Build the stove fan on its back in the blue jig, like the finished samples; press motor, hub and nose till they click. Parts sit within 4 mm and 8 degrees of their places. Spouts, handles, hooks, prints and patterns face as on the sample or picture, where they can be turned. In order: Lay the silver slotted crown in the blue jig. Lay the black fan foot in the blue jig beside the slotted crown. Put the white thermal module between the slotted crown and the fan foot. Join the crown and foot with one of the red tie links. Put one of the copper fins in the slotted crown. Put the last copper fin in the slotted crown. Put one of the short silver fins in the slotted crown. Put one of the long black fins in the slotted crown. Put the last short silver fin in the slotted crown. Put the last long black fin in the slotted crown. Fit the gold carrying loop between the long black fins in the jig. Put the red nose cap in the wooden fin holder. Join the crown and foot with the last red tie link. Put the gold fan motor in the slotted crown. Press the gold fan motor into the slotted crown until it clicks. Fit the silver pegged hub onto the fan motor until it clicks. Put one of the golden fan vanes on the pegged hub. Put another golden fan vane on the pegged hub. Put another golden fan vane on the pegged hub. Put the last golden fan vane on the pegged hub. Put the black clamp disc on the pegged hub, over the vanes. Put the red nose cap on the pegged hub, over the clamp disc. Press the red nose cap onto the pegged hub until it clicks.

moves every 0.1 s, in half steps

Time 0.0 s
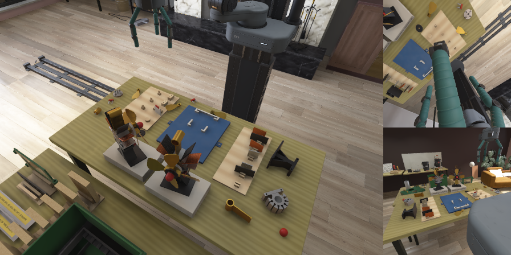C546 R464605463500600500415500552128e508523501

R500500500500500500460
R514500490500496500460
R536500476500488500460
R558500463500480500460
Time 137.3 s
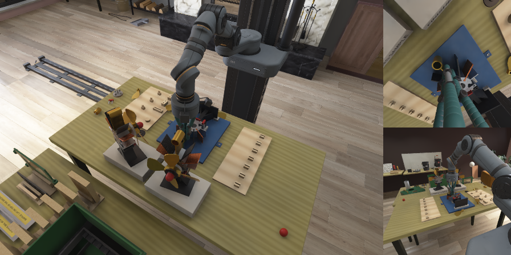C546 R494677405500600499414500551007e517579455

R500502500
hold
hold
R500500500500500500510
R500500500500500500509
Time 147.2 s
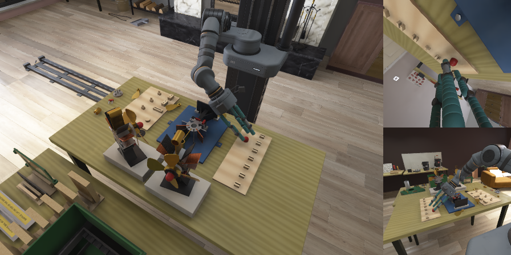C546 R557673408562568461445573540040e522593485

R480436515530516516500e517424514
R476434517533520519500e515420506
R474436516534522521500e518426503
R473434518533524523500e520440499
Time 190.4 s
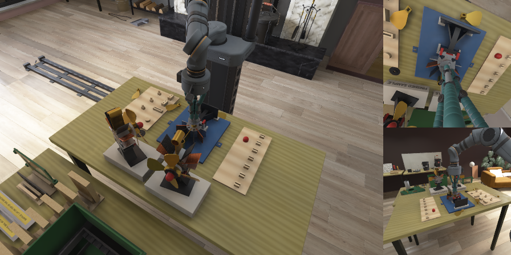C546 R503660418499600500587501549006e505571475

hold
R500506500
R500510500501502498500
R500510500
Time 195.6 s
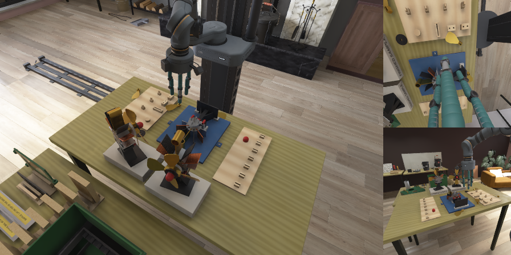C546 R487651441496600504485495599054e496561494

R467504543507432497500
R468508546507432497500
R469514544507432497500
R469520544507434497500
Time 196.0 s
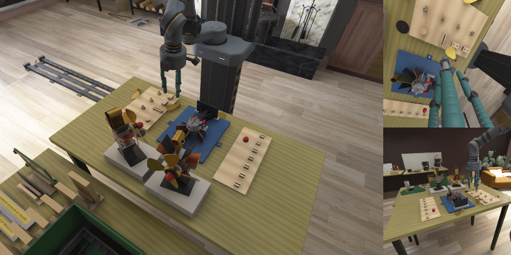C546 R480653451495600506438492578053e492559500

R471538541507440497500
R475556536506450499500
R482574522503470500500
R493582510
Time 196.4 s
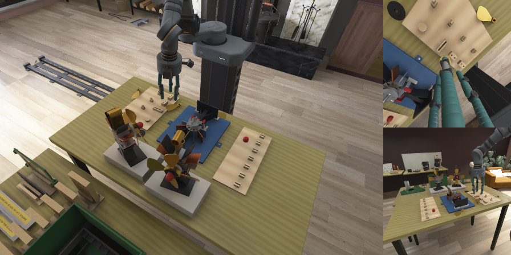C546 R475667458494600508417491556054e489561501

R498576503
R499558502500500500500
R499532502
hold
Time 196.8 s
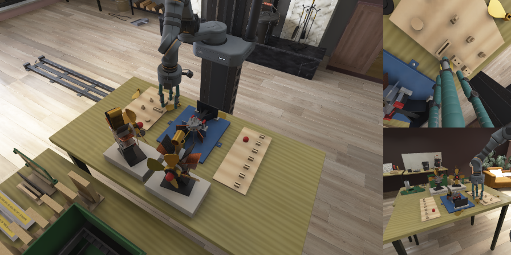C546 R475678458494599508417491555054e487565496

hold
hold
hold
hold
R499508502493500495500
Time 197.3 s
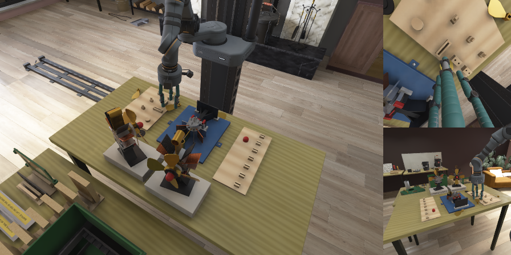C546 R475678458494600507417491556054e487565496

R498518503488502489500
R497526505488502489500
R498530503
R500522500497500498500
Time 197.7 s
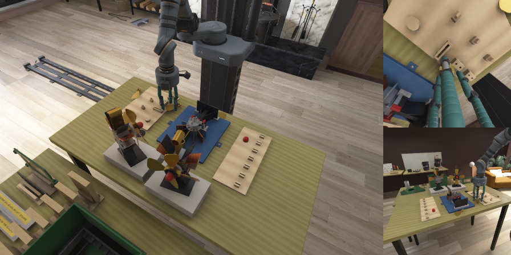C546 R474682459500600500418500557053e484566498

hold
hold
hold
R503506500
R503504500
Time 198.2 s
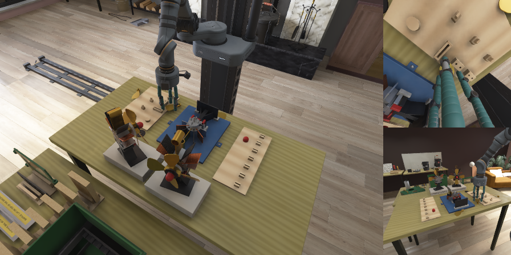C546 R474682459500600500418500557054e484566499

hold
R503502500
hold
hold
R503504500
R503506500
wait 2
R503508500500500500477
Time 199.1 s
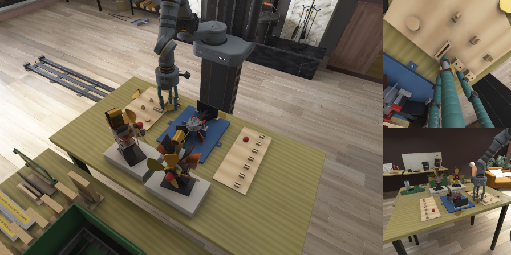C546 R474682459500600500417500556054e483566499

hold
hold
R501506498500500497500
hold
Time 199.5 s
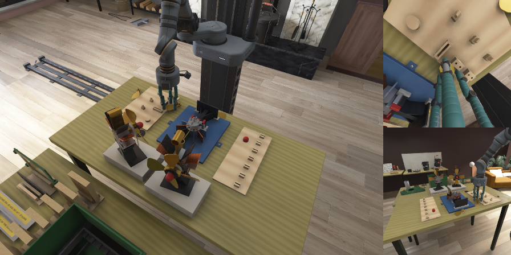C546 R474682459500600500417500556043e484566498

R498506499
hold
hold
R498478499
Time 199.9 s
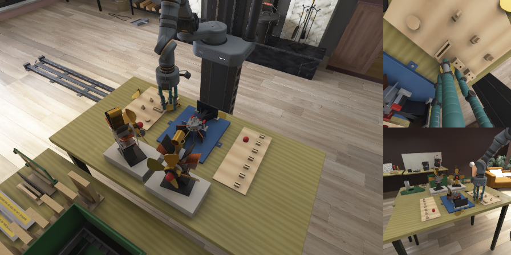C546 R474682459500600500418500557042e484566499

R498448499
R500426500
R501418498500500500500
R508420481500494497500
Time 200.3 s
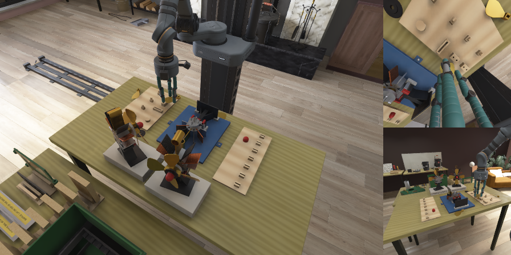C546 R474668458501600499417501556042e485560506

R513428460497488493500
R524446431492480490500
R534462406489472485500
R539478393487466484500
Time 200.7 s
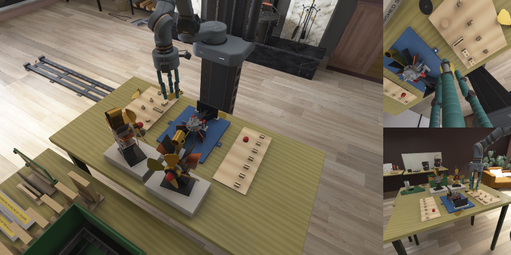C546 R479655445509599495410510543042e486560502

R540488387483464483500
R542492385479466485500
R540494387479466485500
R539504393478468487500
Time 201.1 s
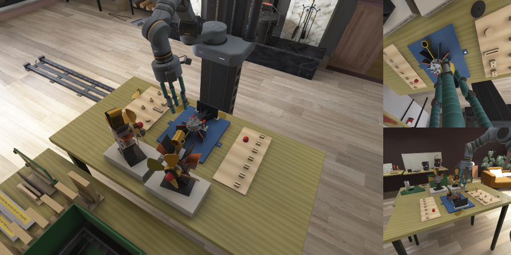C546 R488653420523596487405525516042e486570486

R536516403479472488500
R524528434486482492500
R512536465491490496500
R503526485
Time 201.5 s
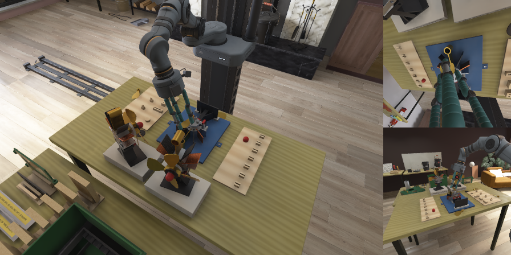C546 R493658406531593481405532499042e485580476

R501510496
hold
hold
R500506500500500503500
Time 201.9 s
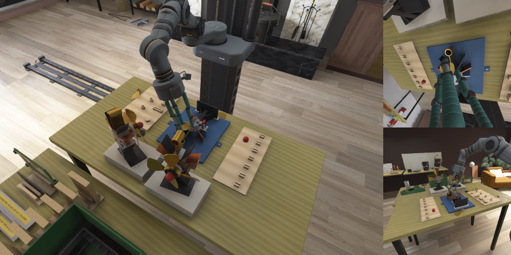C546 R493659405532593480405532498042e485580475

R500512500501498506500
R502512501
R502510501
Re496508502
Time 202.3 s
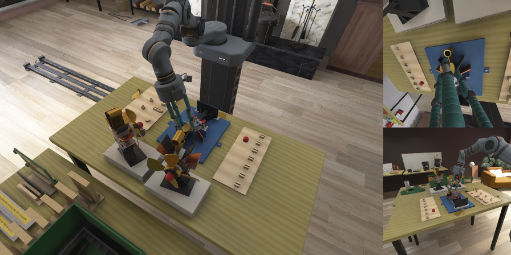C546 R493662405529594481404529497042e486581475

hold
hold
hold
R500508500
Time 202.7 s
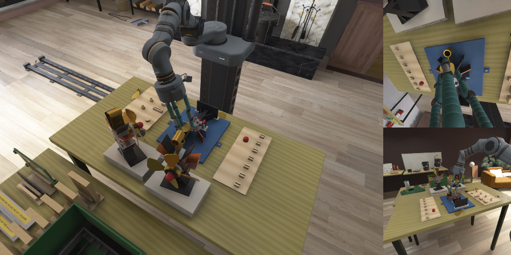C546 R493662405529594481405530498042e486582475

R500516500
R500512500
R500504500
hold
hold
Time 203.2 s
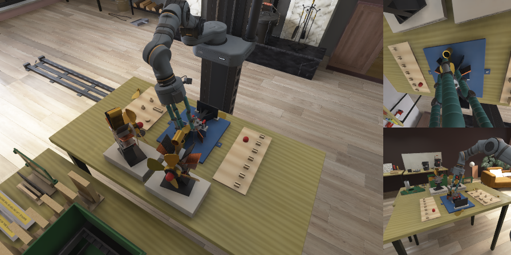C546 R493664405529594481404530497042e486582475

R500500500500500500511
hold
hold
hold
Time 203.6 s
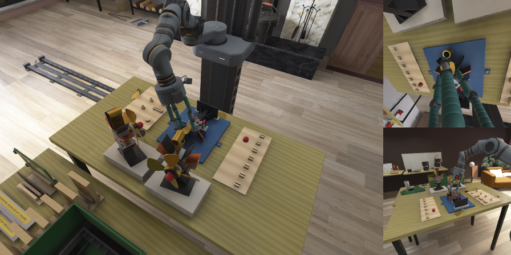C546 R493664405529594481404530497054e486582475

hold
hold
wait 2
R492476511500506500500
R482458526502514501500
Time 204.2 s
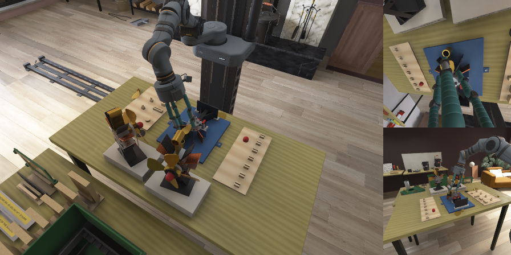C546 R492661407529594480404529501054e485581476

R460466560504530501500
R442490586508544499500
R430506600507552497500
R430514603507552497476
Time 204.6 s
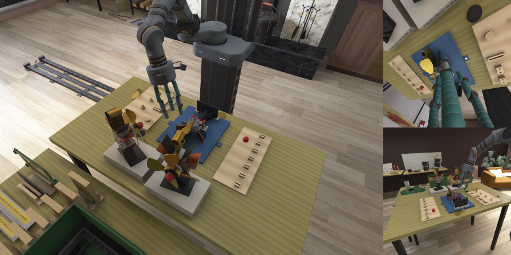C546 R479659425522594475411529534054e481569493

R432514604507552497500
R433514602507552497500
R433516602505552496500
R432516604503552495500
